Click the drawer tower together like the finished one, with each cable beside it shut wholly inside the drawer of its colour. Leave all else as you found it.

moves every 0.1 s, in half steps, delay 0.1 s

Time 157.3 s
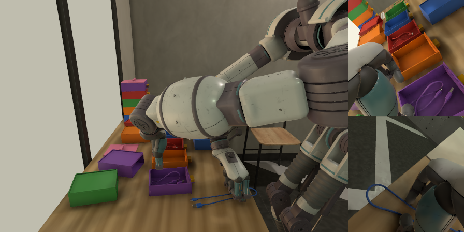C518 R548625416501600498528498404010t524535633i526577635m509554593e545564554 L485601434500600500506500400028t524476634i524408636m509446593e568517343

Rt500503500i501496500
Rt499503500i500496501
Rt500504500i500496501
Ri500496501
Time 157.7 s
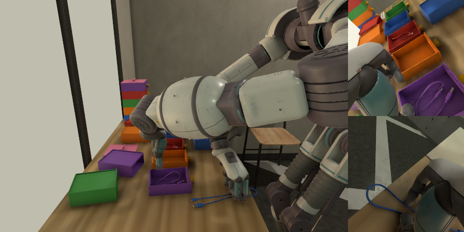C518 R548626417501600498528498404004t524539633i527573635m509554593e545564554 L485601434500600500506500400028t524476634i524408636m509446593e568517343

Rt500504501i500496501
Rt500504500i501496500
Rt500504500i501496500
Rt500505500i501496500
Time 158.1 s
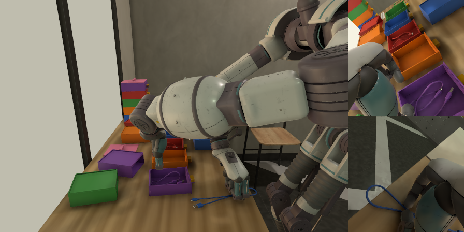C518 R548625416501600498528498404000t524543633i528567635m509554593e545564554 L485601434500600500506500400028t524476634i524408636m509446593e568517343

Ri500496500
Rt500504500
Rt500502499i500499500
Rt501504498i501497498m500500497
Rm500499496
hold
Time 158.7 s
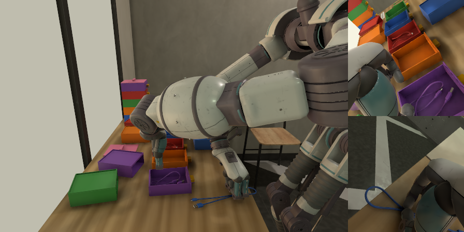C518 R548625417501600498528498404000t524545634i528565635m509554592e545564554 L485601434500600500506500400028t524476634i524408636m509446593e568517343

Rt500504498m500500496
R500502500m500500496e496494501
R500496500m500500496
R500488500m500500496
